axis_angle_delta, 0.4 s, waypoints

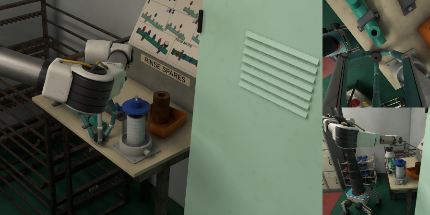R 476 -78 17, 0 0 -100, 71 -71 0, 31, tips 0 -22 199, 18 10 199, -19 12 199. Base. Camera 63 -1421 951, 36 78 -50, 92 -40 5

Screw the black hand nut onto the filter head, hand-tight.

position: 0.0 0.0 8.5; gripper: 1.6; thumb: 0.0 1.4 -0.4; index: -2.0 -1.1 -0.8; middle: 2.1 -1.3 -0.8
base: 0.0 0.0 0.0
